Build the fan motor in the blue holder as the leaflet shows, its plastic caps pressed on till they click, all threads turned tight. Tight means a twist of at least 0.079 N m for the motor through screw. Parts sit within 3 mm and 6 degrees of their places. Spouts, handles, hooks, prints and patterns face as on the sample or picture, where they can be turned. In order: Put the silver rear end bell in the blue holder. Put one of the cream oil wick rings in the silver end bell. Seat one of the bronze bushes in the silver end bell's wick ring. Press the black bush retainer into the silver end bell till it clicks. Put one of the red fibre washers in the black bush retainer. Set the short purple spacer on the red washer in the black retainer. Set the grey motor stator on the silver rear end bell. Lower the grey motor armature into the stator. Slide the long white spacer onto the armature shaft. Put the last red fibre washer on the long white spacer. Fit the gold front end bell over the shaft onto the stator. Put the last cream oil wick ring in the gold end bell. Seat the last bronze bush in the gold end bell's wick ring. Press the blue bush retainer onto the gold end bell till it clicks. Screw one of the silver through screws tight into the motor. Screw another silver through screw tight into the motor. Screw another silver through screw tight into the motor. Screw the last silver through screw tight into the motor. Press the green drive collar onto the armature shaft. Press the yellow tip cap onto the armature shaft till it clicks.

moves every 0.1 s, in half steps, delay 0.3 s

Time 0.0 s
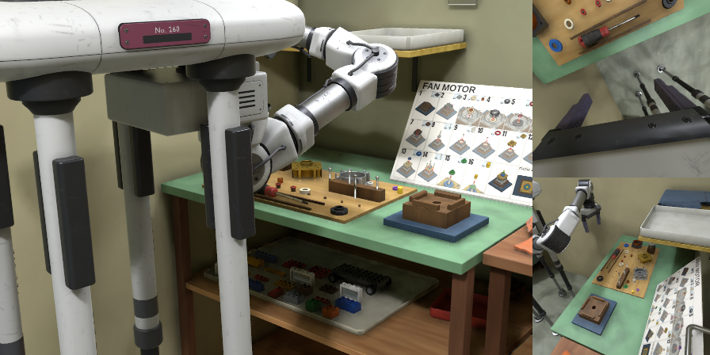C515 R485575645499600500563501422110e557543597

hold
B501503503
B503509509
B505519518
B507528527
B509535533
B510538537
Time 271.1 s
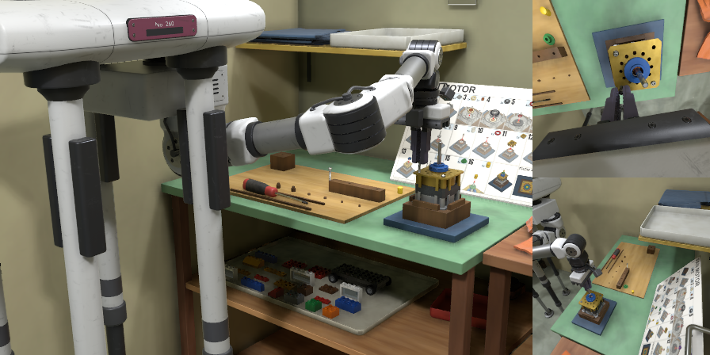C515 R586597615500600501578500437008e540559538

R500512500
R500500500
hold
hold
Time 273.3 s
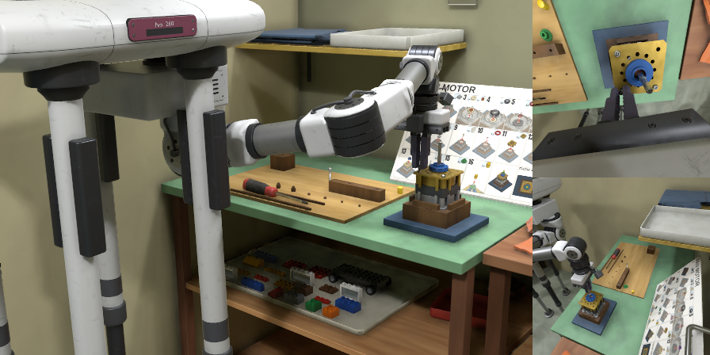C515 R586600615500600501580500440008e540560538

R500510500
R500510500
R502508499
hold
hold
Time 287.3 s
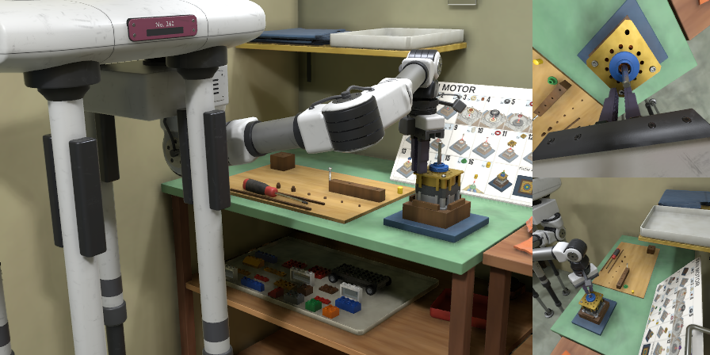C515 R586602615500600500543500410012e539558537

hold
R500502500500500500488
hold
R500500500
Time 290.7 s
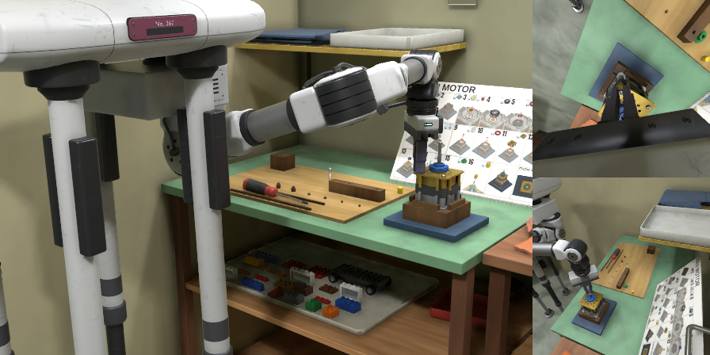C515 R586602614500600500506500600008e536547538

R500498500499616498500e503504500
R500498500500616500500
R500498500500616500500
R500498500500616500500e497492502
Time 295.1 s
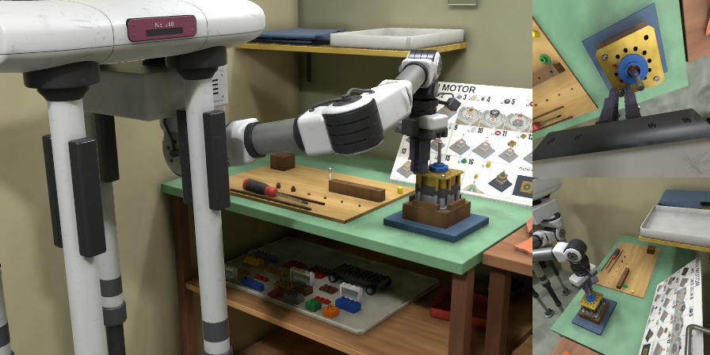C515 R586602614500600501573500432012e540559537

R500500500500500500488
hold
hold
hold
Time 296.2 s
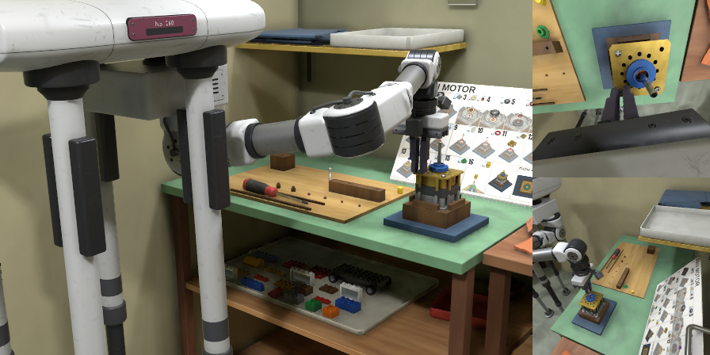C515 R586602615501600501582500442008e540560537

R500500500500614500500
R502500499500616500500
R502500499500616500500
R502500499500616500500
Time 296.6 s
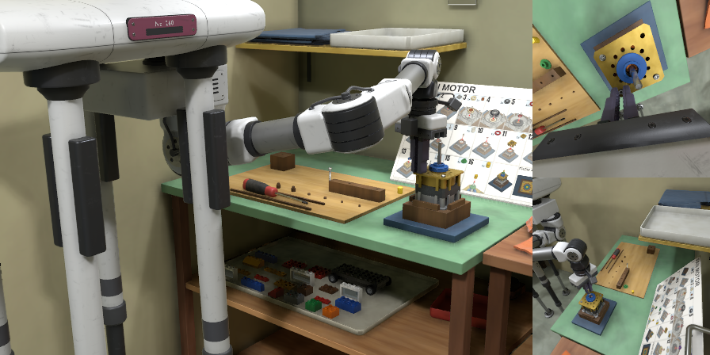C515 R585602615501600500537500407008e539557537

R500500500500616500500
R500500500500616500500e488464504
R500500500500616500500
R502500499500616500500e494484502
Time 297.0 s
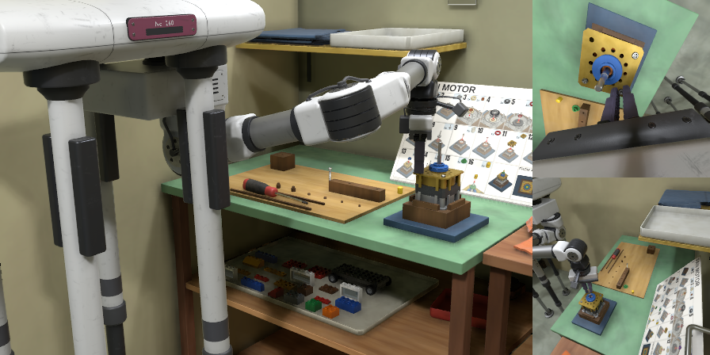C515 R585602615500600500469500405008e538553537

R502500499500616500500e500500500
R500500500500616500500
R500500500500616500500e502504499
R500500500500614500500e502504499
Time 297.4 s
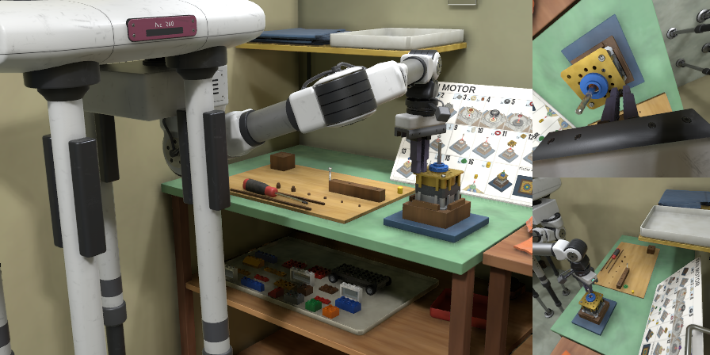C515 R586602615500600500410500456008e536547538

R500500500500614500500
R500500500500616500500e500500500
R500500500500616500500e500502500
R500498500500616500500e500500500
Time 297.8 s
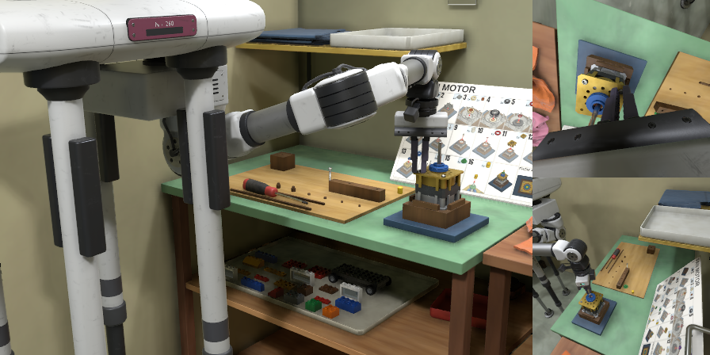C515 R586602615500600501409500542008e536547538

R500498500500616500500e500500500
R500498500500616500500
R500498500500616500500e503506500
R500498500500616500500e503506500
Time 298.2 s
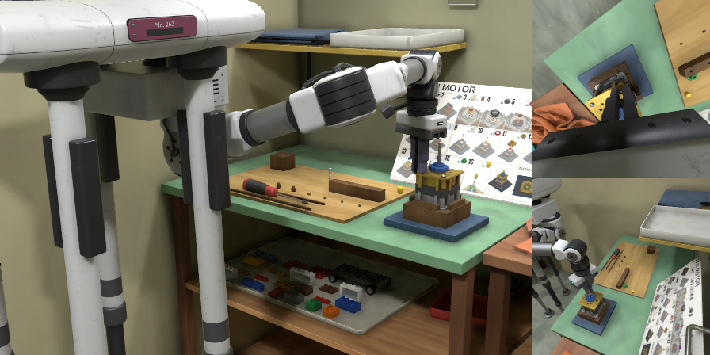C515 R586602614501600501467500594008e536547538

R500498500500616500500
R500498500500616500500e501502502
R500498500500616500500e503504500
R500498500500614500500
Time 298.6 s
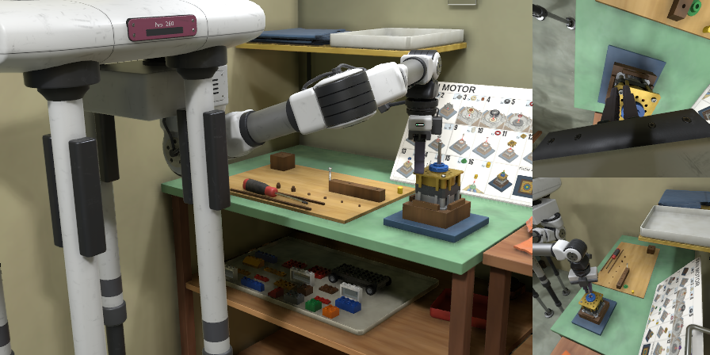C515 R586602614501600501535499594008e536548538

R500498500500616500500e494478505
R500498500500616500500e500496503
R500498500500608500510
R500498500500572500504
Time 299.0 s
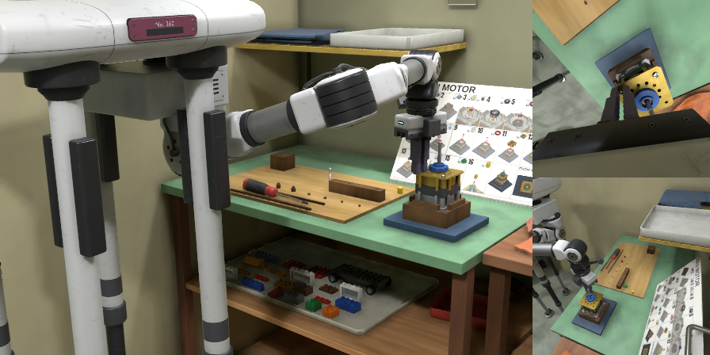C515 R586602614500600500595499532008e535546538

R501500502500524500500
R500500500500462500500e506516498
R500502500500414500500
R500500500500390500500
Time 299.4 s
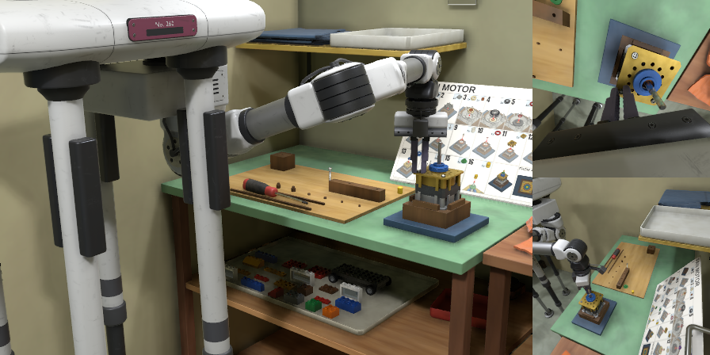C515 R586602614501600500596500474012e535545538

R500500500500386500500
R500500500499384498500
R500500500499384498500
R500500500500384500500
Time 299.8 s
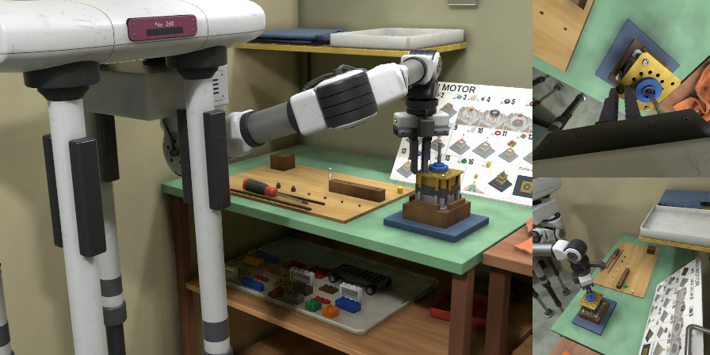C515 R586602615500600501598499518012e537549538

R500500500500384500500
R500502500500384500500
R500500500500384500500e510528503
R500500500500384500500
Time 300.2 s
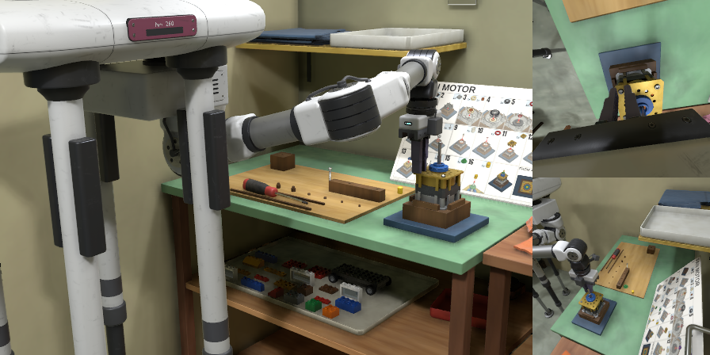C515 R586602615501600501547499588012e538555537

R500500500500384500500e500500500
R500500500499386498500
R500500500499386498500
R500500500500384500500e503510500
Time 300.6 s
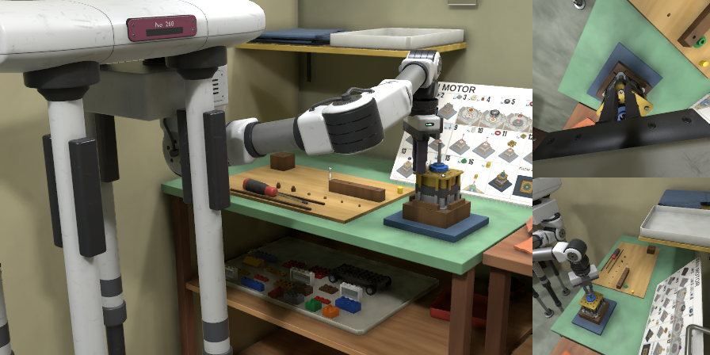C515 R586602615500600501480499598012e540560537

R500500500500384500500e496488498
R500500500500384500500
R500500500500384500500
R500500500498384501500e503512500
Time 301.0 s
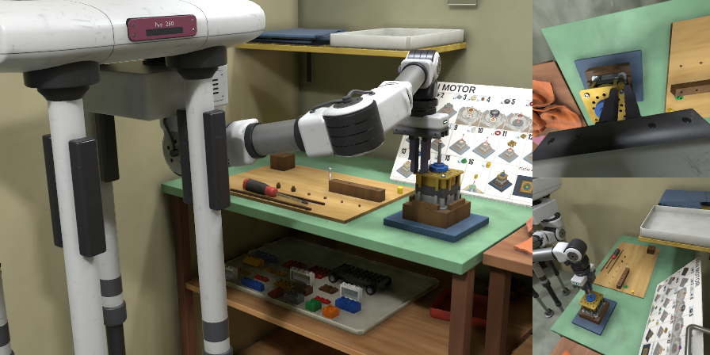C515 R586602615501600501411500546012e539559537

R500500500498384501500e497484502
R498500501500384500500
R500500500500384500500
R500500500500384500500e500500500
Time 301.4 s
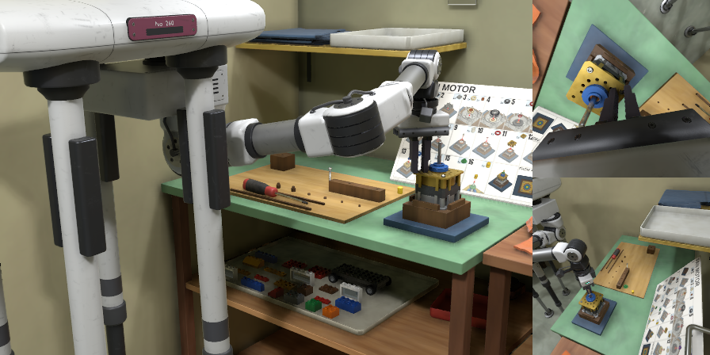C515 R586602615501600501402501478012e540560537

R500500500500386500500e497490500
R500500500500386500500
R500500500500384500500
R500500500500384500500e500500500
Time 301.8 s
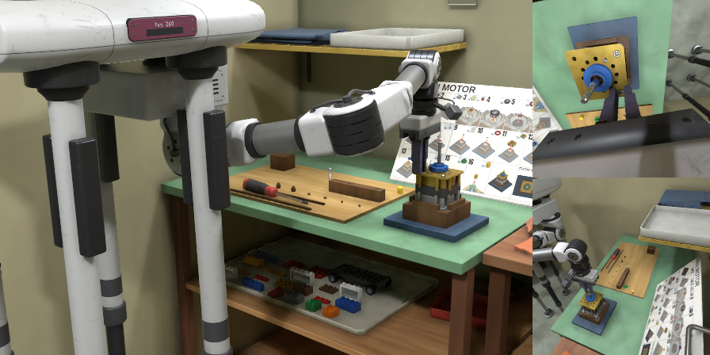C515 R586602615500600500448501415012e540559537

R500500500500384500500e497482502
R500500500500384500500
R500500500500392500500
R500500500500428500500
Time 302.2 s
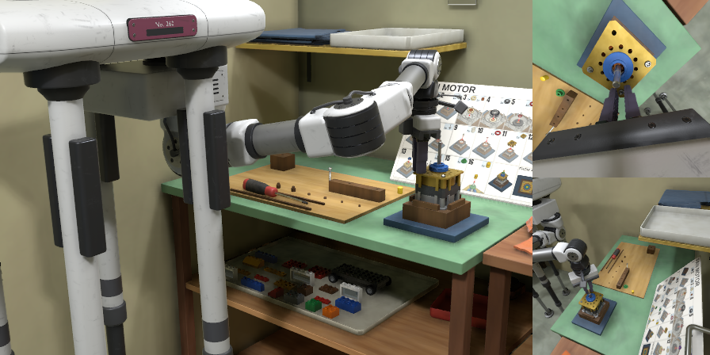C515 R586602615500600501533500406012e539558537

hold
R500500500
R500502500500500500488
hold
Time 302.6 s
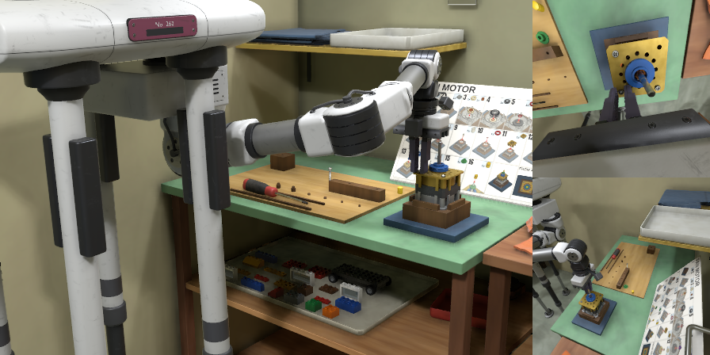C515 R586602615500600501581500442012e540560537

hold
hold
hold
hold
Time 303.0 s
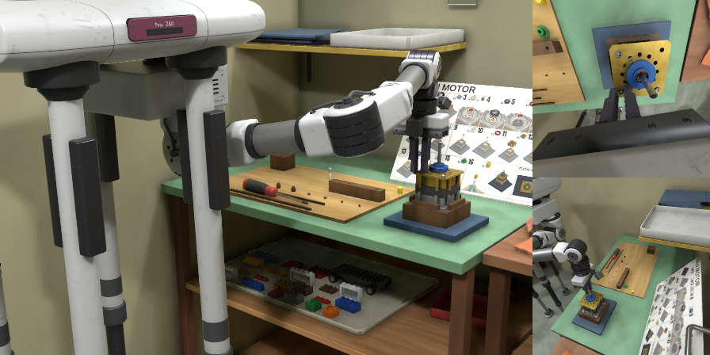C515 R586602615501600501582500442012e540560537

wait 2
R500500500500546500500
R500500500500592500500
R500500500500618500500
R500500500500618500500
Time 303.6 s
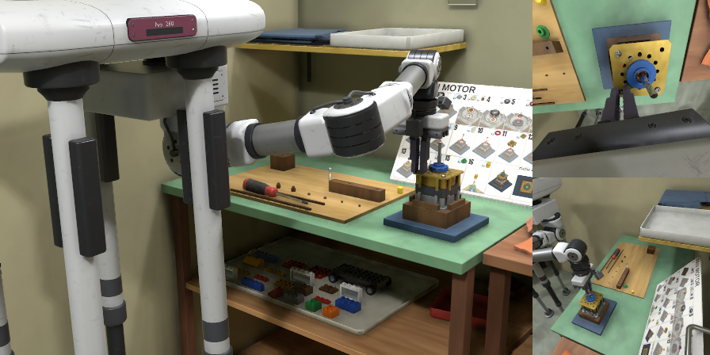C515 R586602615500600501581500441008e540560537

R500500500500618500500
R500500500500620500500
R500500500500620500500
R500500500500620500500
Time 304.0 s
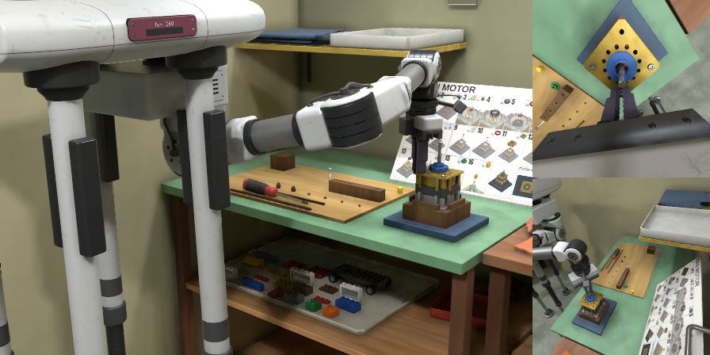C515 R586602615501600501516500401008e539556537

R500500500500620500500e488464504
R500500500500620500500
R500500500500620500500e497490502
R500500500500620500500
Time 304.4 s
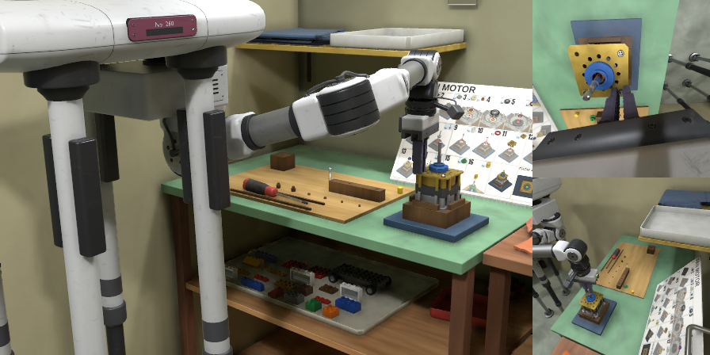C515 R586602615500600500439501421008e537551537

R500500500500620500500e500498500
R500500500500620500500e502504499
R500500500500620500500
R500500500500620500500e500502500
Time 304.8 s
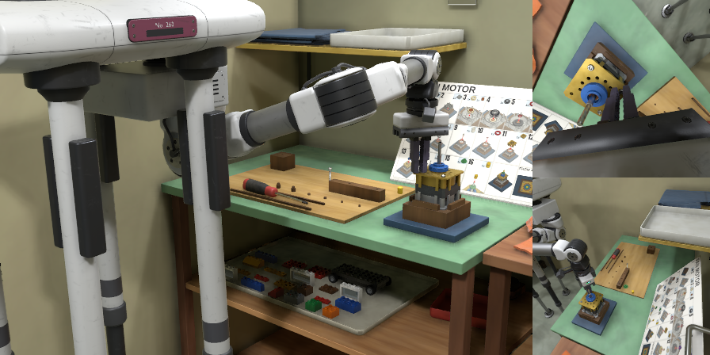C515 R586602615500600500400500491008e536547538

R500500500500622500500e502504499
R500500500500622500500e502504499
R500500500500620500500e502506499
R500500500500620500500
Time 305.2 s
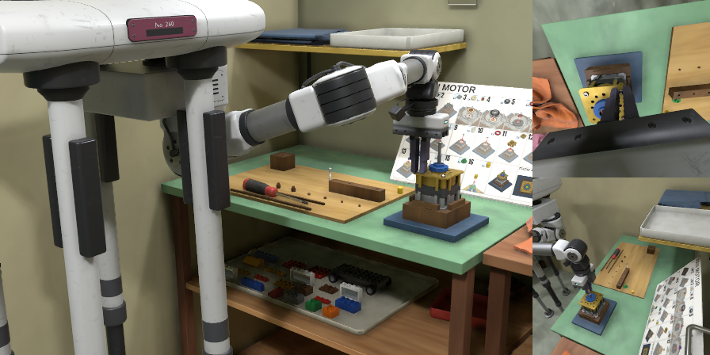C515 R586602615500600500425500566009e536547538

R500500500500620500500e500500500
R500500500500622500500e503502500
R500500500500620500500
R500500500500620500500e503506500
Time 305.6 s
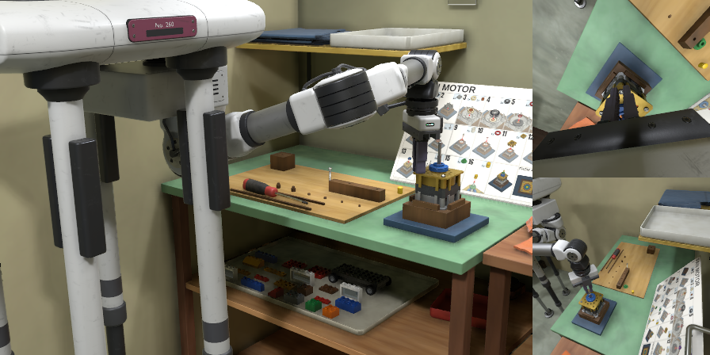C515 R586602615500600501498499600009e536548538

R500500500500620500500
R500500500500622500500e498490504
R500500500500622500500e494480505
R500500500500614500500e501502502
